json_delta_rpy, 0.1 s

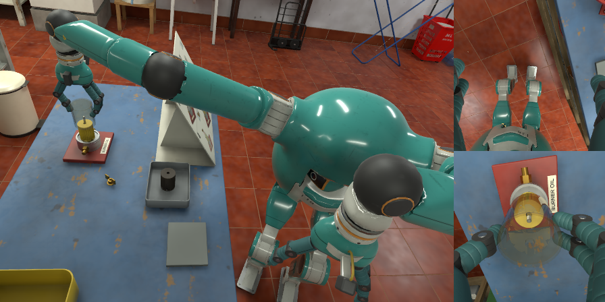R 236 -739 936, -1 0 -100, -31 95 0, 49, tips 0 -34 145, 12 32 147, -12 33 146. L 505 -51 1009, 0 0 -100, 0 -100 0, 126, tips 0 75 145, 12 -74 147, -12 -74 147. Base. Camera 799 -184 1479, -73 -15 -67, -33 93 15

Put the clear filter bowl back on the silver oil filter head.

{"right": {"position": {"x": 0.0, "y": -0.1, "z": -10.3}, "grip": 0.27}}
